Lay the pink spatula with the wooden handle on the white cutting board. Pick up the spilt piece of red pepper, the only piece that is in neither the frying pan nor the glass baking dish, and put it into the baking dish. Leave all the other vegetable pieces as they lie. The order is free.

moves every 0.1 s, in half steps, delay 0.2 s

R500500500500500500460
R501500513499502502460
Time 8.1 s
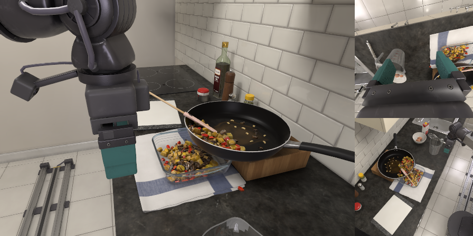C528 R479548318500600500469500595094e454500322

R506500533498508504460
R510500560497512507500
R513500579498516510460
R512498592499518513465
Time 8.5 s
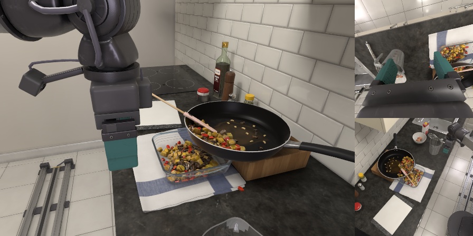C528 R480548324498600499473501596075e456500327

R514498597498520514500
R514498597498520514500
R514498601499520513500
R514498601499520513500
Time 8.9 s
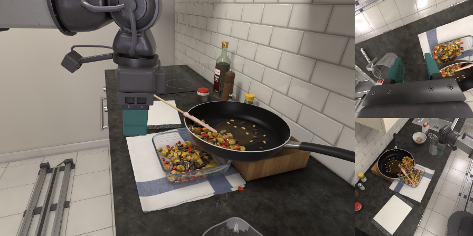C528 R483548342489599498486500599040e463500342

R513496603499520513500
R513496605501520513500
R515496606501520513500
R515494606501520513500
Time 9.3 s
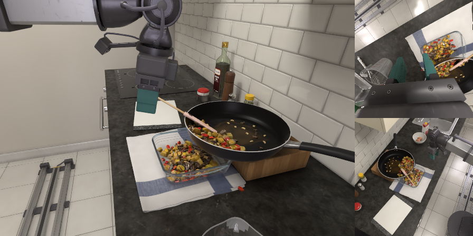C528 R485547362480598499499501600040e470500359

R516494608503520514500
R517494611504520512500
R517494611504520512500
R516492613504520512500
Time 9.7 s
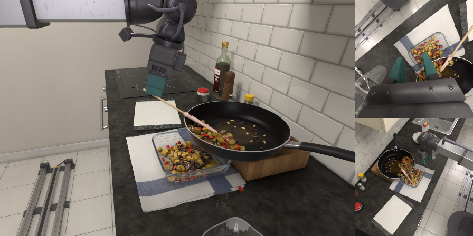C528 R488546382472596503512501599040e478500375

R518492614504520512500
R518492607504520512500
R517494596504518510500
R513494577505514509500
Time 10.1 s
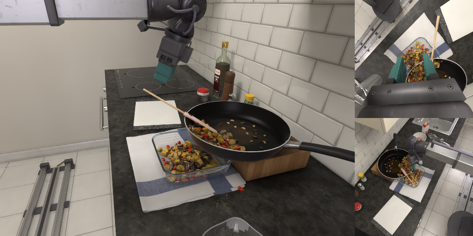C528 R491545404465593508525501597040e485500392

R510496554504508506500
R506498528503504503500
R502500512502502501500
hold
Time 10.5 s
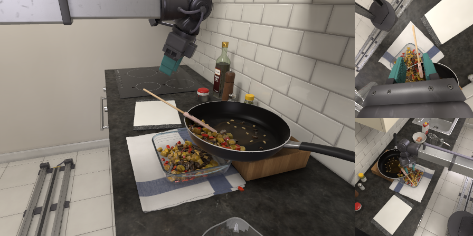C528 R494544415461591512532501595040e489500400

hold
hold
R501506498
R501516498e503516499
R500532500e502532501
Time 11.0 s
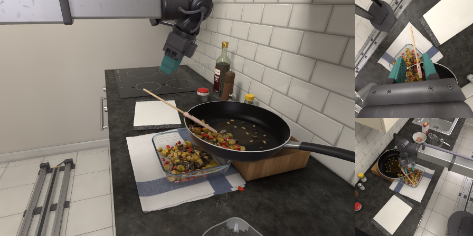C528 R494544416462591513532500595040e489500400

R500546500e499542502
R500560500e497550501
R500562500e497550503
R500562500e497550501
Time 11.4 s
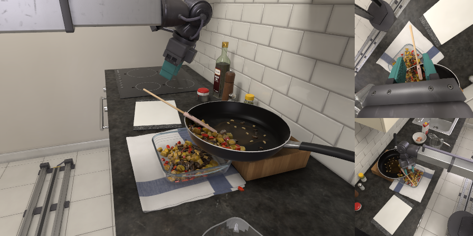C528 R494551416462591513532500595040e489507400

R500560500e499550502
R500560500e500550500
R500560500e500550500
R500560500e500550500
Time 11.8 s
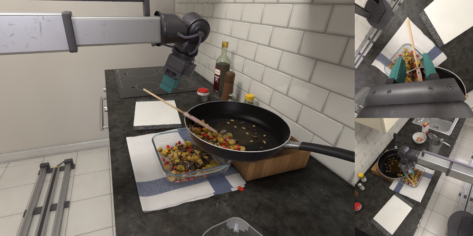C528 R494561416463592513532500595040e488517400

R500558500e500550500
R500552500e504550500
R500540500e504542500
hold
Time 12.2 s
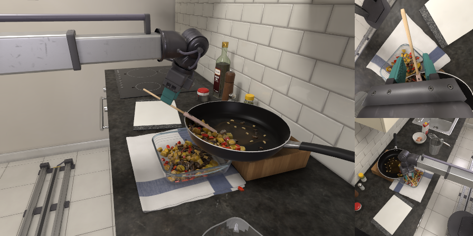C528 R494571416463592513532500595040e489527400

hold
R500498500
hold
hold
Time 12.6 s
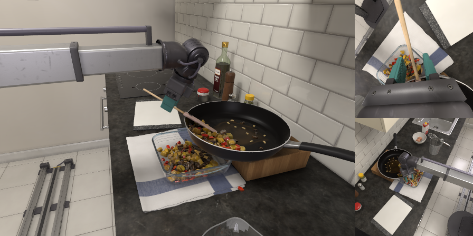C528 R494575416462591513532500595040e489530400

R501500503500500500460
R503500503
hold
hold
hold
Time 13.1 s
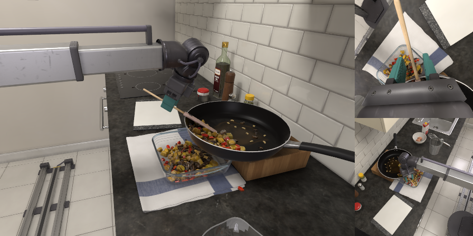C528 R494575416462591513532500595040e489530401

hold
hold
hold
hold
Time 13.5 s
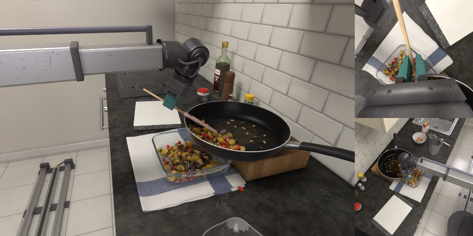C528 R494575416462591513532500595007e489530401

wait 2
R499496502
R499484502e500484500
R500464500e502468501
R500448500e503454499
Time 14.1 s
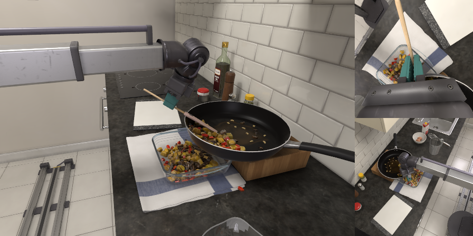C528 R494574416462591513532500595006e489529401

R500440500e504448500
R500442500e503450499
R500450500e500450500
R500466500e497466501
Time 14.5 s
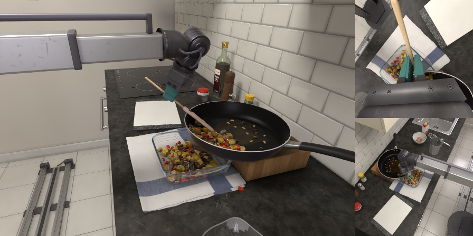C528 R494565416461591513532500595008e490519401

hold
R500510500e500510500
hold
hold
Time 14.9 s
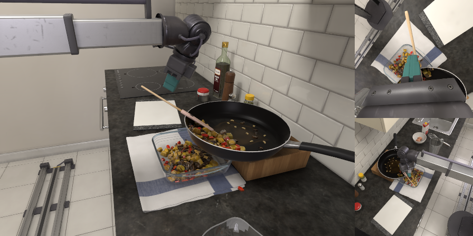C528 R494559416462591513532500595000e489515401

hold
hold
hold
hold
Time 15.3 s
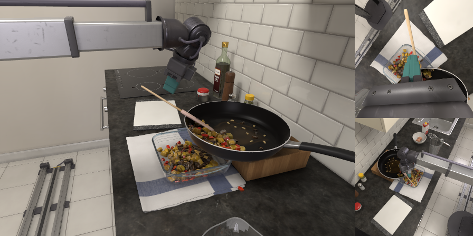C528 R494561416462591513532500595000e489516401

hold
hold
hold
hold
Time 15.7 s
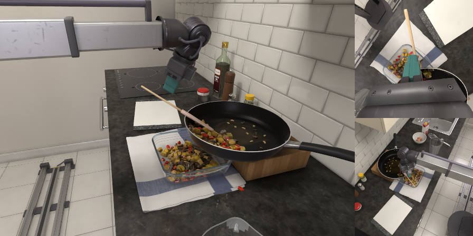C528 R494561416462591513532500595000e489516401

R500500500500500500540
hold
hold
hold
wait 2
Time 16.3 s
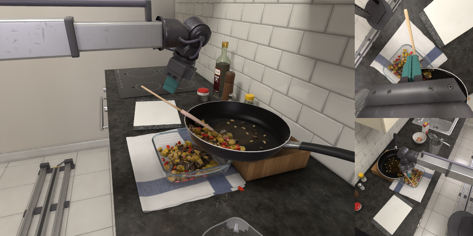C528 R494561416462591513532500595009e489516401

hold
hold
hold
hold
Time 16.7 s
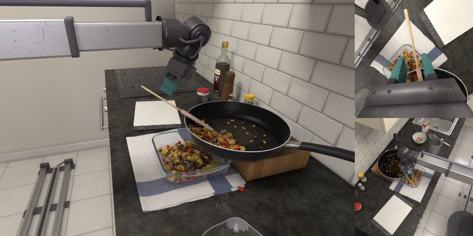C528 R494561416462591513532500595040e489516401

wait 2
R500504500
R500516500e502518501
R500534500e500534500
R500550500e500546500
R500556500e500550500
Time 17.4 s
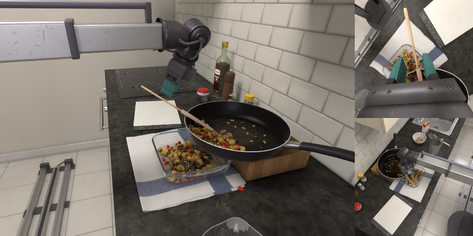C528 R494564416462591513532500595040e489519401

R500552500e500550500
R500540500e503540499
hold
hold
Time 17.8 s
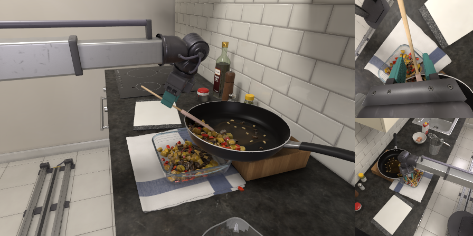C528 R494573416462591513532500595040e489529401

R500498500
hold
hold
R498500504500500500460
R498500506
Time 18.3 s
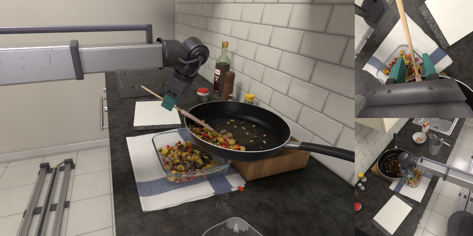C528 R494574416462591513532500595040e489529401

hold
hold
hold
hold
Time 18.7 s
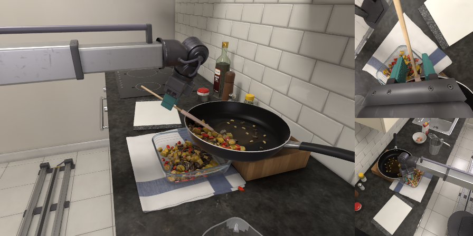C528 R494574417462591513532500595028e489529401

hold
hold
hold
hold
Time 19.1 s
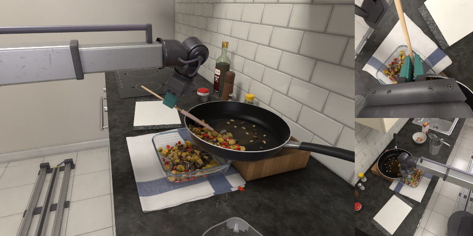C528 R494574417462591513532500595006e489529401

hold
R500496500
R500482500e500482500
R500464500e502466501
R500448500e503452499
R500444500e503450499
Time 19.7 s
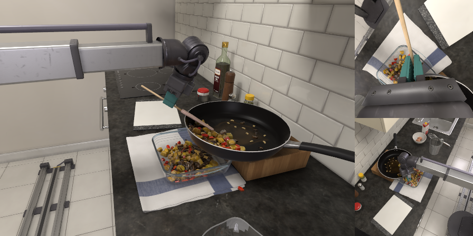C528 R494572417462591513532500595006e489526401

R500448500e500450500
R500462500500500500500e500462500
hold
hold
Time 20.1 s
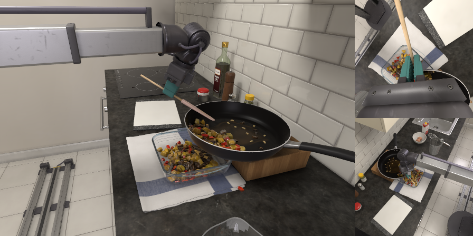C528 R494562417461591513532500595006e489517401

hold
hold
hold
R494500504499492497500
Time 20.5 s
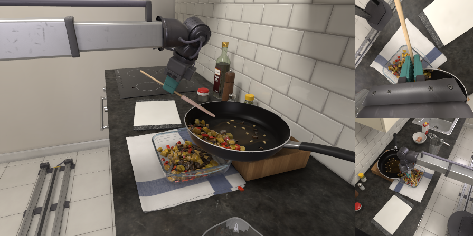C528 R494561417461591513532500595006e489516401

R490502509500482496500
R483504515498470495500
R482506518499464493500
R483506521499460493500
R484504524499460491500
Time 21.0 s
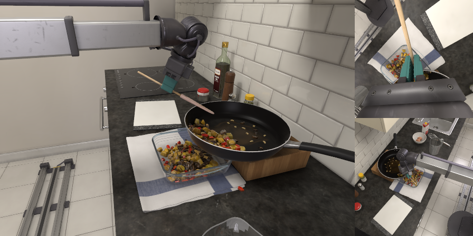C528 R491561419462592507519500598006e486516406

R486504524499460491500
R487504527501460492500
R490506528501460492500
R490506530501460492500
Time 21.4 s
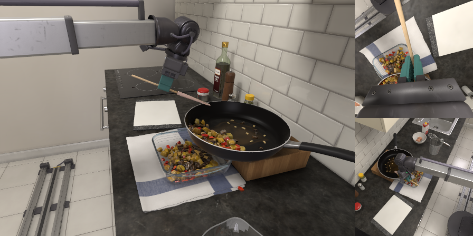C528 R488562423467594498492500600006e482516414

R491504533501460492500
R490504535503460493500
R493504538503460493500
R493504538505460493500
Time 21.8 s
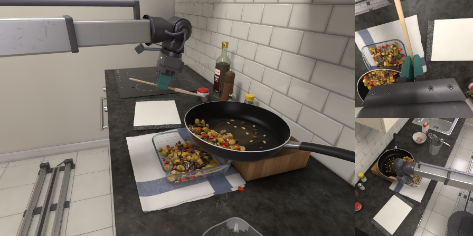C528 R486563429474596490466500594006e477516423

R492502540505462493500
R493502543506462492500
R492502546506460492500
R491504548507460494500
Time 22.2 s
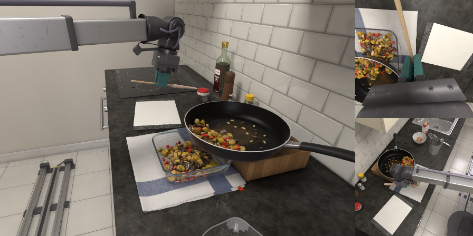C528 R485564437481597487443500582006e473516431

R491504548507460494500
R490504550507462494500
R489502552507460494500
R489502554506460496500
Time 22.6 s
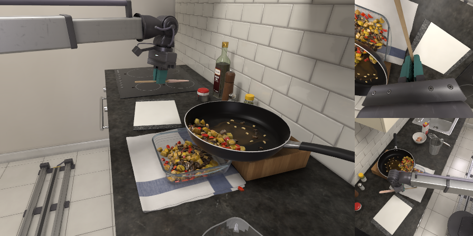C528 R484564446489599487423499563006e468516439

R488502556508460497500
R487502557508460497500
R484502558508460497500
R483502558508462497500
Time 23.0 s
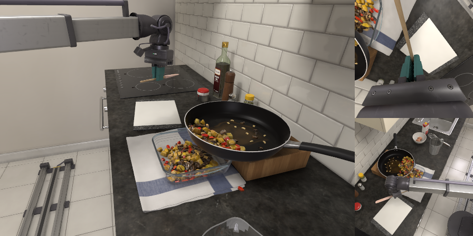C528 R481565457495599489409499541006e464516447

R482502553510464498500
R485502548507468499500
R488500534504478500500
R493500523504486500500
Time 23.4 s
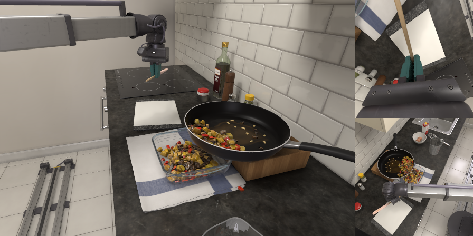C528 R478565467499600494401500516006e460517454

R495500511
hold
R499500502500500500500
hold
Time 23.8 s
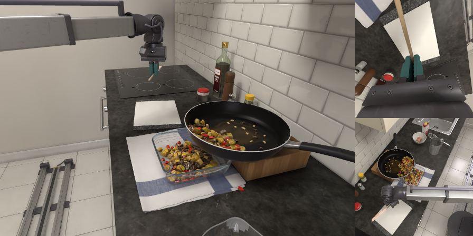C528 R477565471499600496400500508006e459516456

hold
hold
hold
R501506498
R500516500e500516500
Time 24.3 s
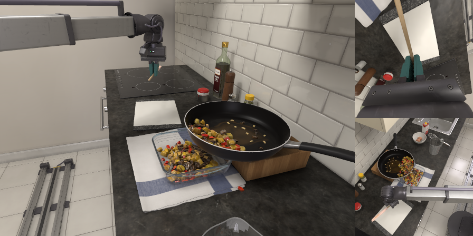C528 R477565472499600496400500508006e459516457

R500530500e500530500
R500544500e500540500
R500556500e500548500
R500564500e500550500
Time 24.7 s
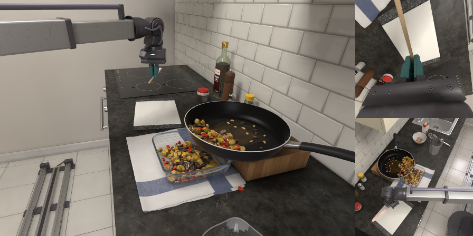C528 R477570471499600496400500508006e459521456

R500564500e500550500
R500562500e500550500
R500564500e500550500
R500562500e500550500
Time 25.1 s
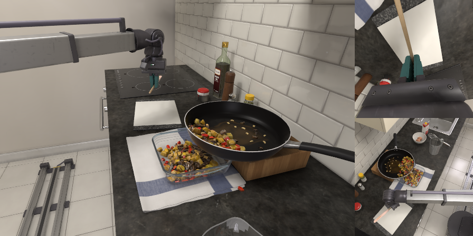C528 R477580471499600496400500508006e459531456

R500562500e500550500
R500564500e500550500
R500564500e500550500
R500562500e500550500
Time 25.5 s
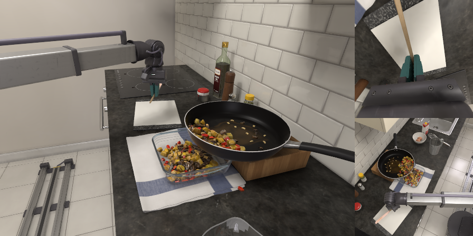C528 R477590471499600496400500508006e459541456

R500564500e500550500
R500562500e500550500
R500562500e500550500
R500560500e500550500
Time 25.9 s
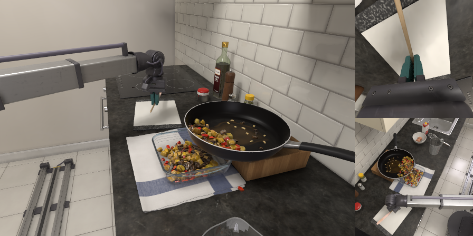C528 R477600471499600496400500508006e459551456

R500552500e502550501
R500538500e501538503
R500520500e502520501
hold
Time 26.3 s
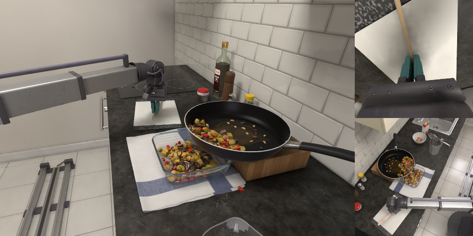C528 R477610471499600496400500508006e459561456

hold
R500500500497498501524
hold
hold
R500500500498500499500
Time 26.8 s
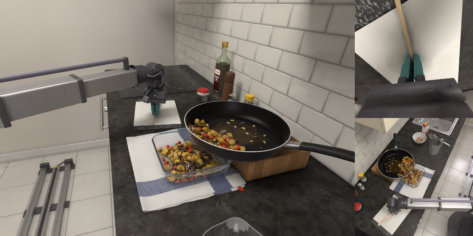C528 R477610471499600496400499507006e459561456

hold
hold
hold
hold
